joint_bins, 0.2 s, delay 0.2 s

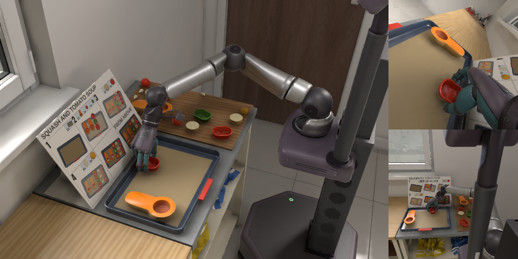R joints 10 76 79 71 -51 54 -40, 566 351 31, 0 0 -100, 1 100 0, 58, tips 15 9 125, 23 82 125, 6 81 125, -10 41 59, -22 41 54. Torso joints 556. Base. Camera 33 1331 1080, 27 -73 -63, -93 -36 1

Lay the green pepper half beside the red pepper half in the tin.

132 122 135 130 129 135 132 157 128 128 128 128 128 128 128 128 128 128 128 128 128 128 129 127 128 128 128
